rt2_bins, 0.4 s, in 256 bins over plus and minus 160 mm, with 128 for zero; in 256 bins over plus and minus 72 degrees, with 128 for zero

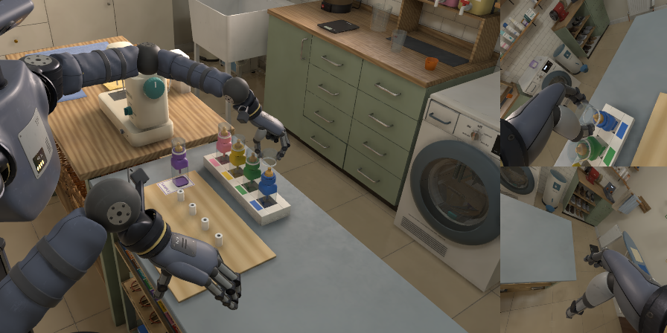R 475 -385 378, 0 0 -100, 100 0 0, 96, tips 15 -12 123, 21 106 124, 4 106 125, -13 107 122, -28 104 102. L 668 257 221, 0 0 -100, -100 4 0, 38, tips 15 -19 124, 24 -73 125, 6 -72 125, -10 -42 56, -22 -41 51. Base. Camera 507 -902 987, 7 82 -57, 100 -6 4

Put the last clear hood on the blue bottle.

0 128 128 128 128 128 128 0 128 128 128 128 128 128 128 128 128 128 128 128 128 128 128 129 128 125 128 128 128 191 128 128 128 128 128 128 128 128 128 128 128 128 128 128 128 128 128 128
